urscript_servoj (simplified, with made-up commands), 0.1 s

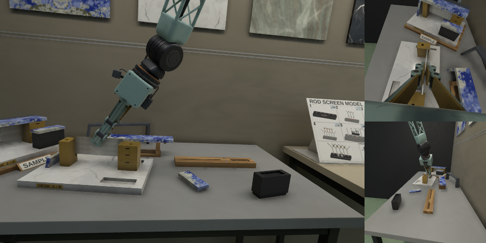R joints 44 55 99 -82 -21 50, 804 -581 955, 57 -7 -82, -12 -99 0, 2. Torso joints 266. Camera 627 94 1151, -12 -97 -19, -99 11 7
servoj([0.7657, 0.9549, 1.7276, -1.4278, -0.3579, 0.8653])
rq_move(252)
set_torso([0.266])

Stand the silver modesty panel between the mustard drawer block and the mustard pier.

servoj([0.7661, 0.9653, 1.7267, -1.4029, -0.3579, 0.8389])
rq_move(255)
